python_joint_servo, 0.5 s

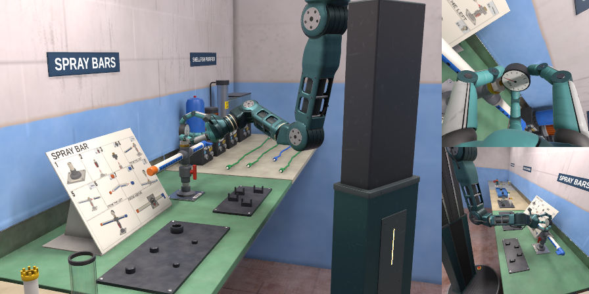R joints 1 4 104 60 -83 6, 549 164 241, 83 54 -15, 54 -68 50, 45, tips 0 -30 151, 29 16 152, -25 15 152. Torso joints 844. Base. Camera -782 1040 504, 77 -60 -20, -62 -79 -1
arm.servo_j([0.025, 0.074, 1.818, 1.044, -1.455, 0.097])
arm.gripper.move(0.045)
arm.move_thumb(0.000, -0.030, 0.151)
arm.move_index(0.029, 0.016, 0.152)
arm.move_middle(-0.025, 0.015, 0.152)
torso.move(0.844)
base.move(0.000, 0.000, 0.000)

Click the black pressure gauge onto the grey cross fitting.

arm.servo_j([0.020, 0.074, 1.781, 1.032, -1.448, 0.089])
arm.gripper.move(0.030)
arm.move_thumb(0.000, 0.000, 0.136)
arm.move_index(-0.010, -0.006, 0.127)
arm.move_middle(0.012, -0.005, 0.128)
torso.move(0.842)
